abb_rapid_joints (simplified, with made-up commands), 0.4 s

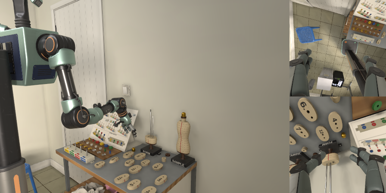R joints -6 12 103 5 -72 -62, 485 -319 156, 43 -10 -90, 40 91 9, 61, tips 0 -39 145, 12 39 147, -12 38 146. L joints 13 120 139 -60 77 -48, 314 327 547, 0 0 -100, 0 -100 0, 126, tips 0 75 145, 12 -74 147, -12 -74 147. Torso joints 926. Base. Camera -498 -995 591, 85 50 -16, 50 -87 -2
T_ROB_R: MoveAbsJ [-5.9,12.2,102.7,5.3,-71.6,-61.9], v10, fine, tool0;
T_ROB_R: g_MoveTo 60.7;
T_ROB_R: Set_thumb [0.0,-39.4,145.3];
T_ROB_R: Set_index [11.5,38.5,146.6];
T_ROB_R: Set_middle [-11.5,38.3,146.1];
T_ROB_L: MoveAbsJ [12.5,120.4,138.9,-59.9,76.8,-48.1], v10, fine, tool0;
T_ROB_L: g_MoveTo 126.1;
T_ROB_L: Set_thumb [0.0,75.1,145.4];
T_ROB_L: Set_index [11.5,-74.1,146.5];
T_ROB_L: Set_middle [-11.5,-74.1,146.5];
Set_torso [925.8];
Set_base [0.0,0.0,0.0];

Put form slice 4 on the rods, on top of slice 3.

T_ROB_R: MoveAbsJ [-8.4,10.6,92.9,9.2,-58.6,-74.6], v200, fine, tool0;
T_ROB_R: g_MoveTo 61.1;
T_ROB_R: Set_thumb [0.0,-39.5,145.4];
T_ROB_R: Set_index [11.5,38.0,146.6];
T_ROB_R: Set_middle [-11.5,37.7,146.1];
T_ROB_L: MoveAbsJ [12.5,120.4,138.8,-59.9,76.8,-48.2], v10, fine, tool0;
Set_base [-0.1,-0.1,0.0];
